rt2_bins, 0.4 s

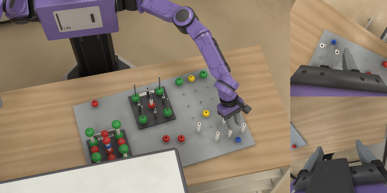R 528 -363 1089, 0 0 -100, 0 -100 0, 94. L 677 578 937, 38 18 -91, 42 -91 0, 26. Base. Camera 1349 203 2542, -47 2 -88, 12 99 -4

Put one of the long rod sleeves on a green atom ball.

0 128 128 128 128 128 128 0 128 128 107 128 128 128 185 128 128 128
